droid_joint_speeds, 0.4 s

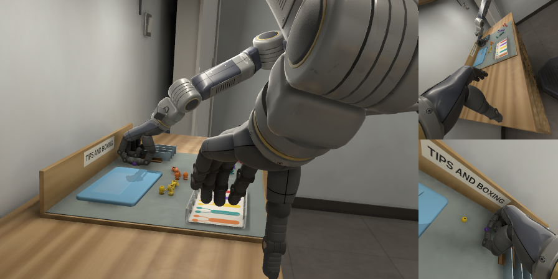R joints 36 87 -117 70 56 -39 67, 653 -234 7, 4 0 -100, 99 -12 4, 0, tips 17 36 106, 18 58 108, 6 43 74, -10 40 66, -22 39 60. L joints 16 107 113 90 -95 -115 -165, 349 393 145, 8 -18 -98, -40 89 -20, 96, tips 15 12 123, 21 -106 124, 4 -106 125, -13 -107 122, -28 -104 102. Torso joints 511. Base. Camera 358 780 313, 10 -97 -21, -99 -11 8

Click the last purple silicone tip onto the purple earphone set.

[0.00, 0.00, 0.00, 0.00, 0.00, 0.00, 0.00, 0.98, 0.000, -0.006, -0.002, 0.001, 0.004, -0.001, 0.000, 0.000, -0.004, 0.000, 0.001, -0.007, 0.001, 0.000, -0.004, 0.00, 0.00, 0.00, 0.00, 0.00, 0.00, 0.00, 0.00, 0.000, 0.000, 0.000, 0.000, 0.000, 0.000, 0.000, 0.000, 0.000, 0.000, 0.000, 0.000, 0.000, 0.000, 0.000, 0.000, 0.000, 0.000, 0.000]
